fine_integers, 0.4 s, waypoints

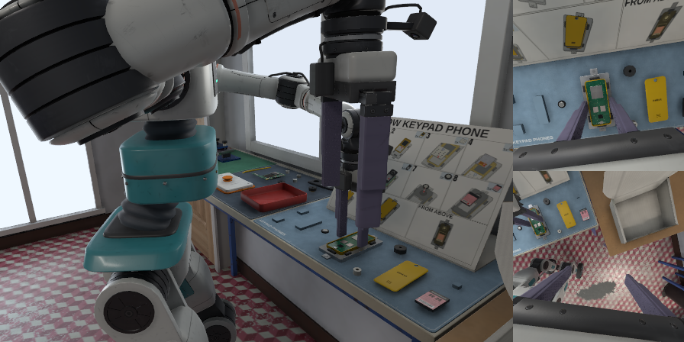R 312 -400 1033, 0 0 -100, 0 -100 0, 128. L 437 -89 811, 0 0 -100, 47 -88 0, 52. Base. Camera 171 -805 1187, 7 96 -28, 100 -8 -3
31235,-40041,103331,31414,7,3,12800,43681,-8853,81106,30452,7654,-2,5152,0,0,0

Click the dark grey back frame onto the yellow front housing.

31184,-40094,103381,31414,7,4,12800,41933,-5700,85106,30422,7658,38,9152,-43,-6,0
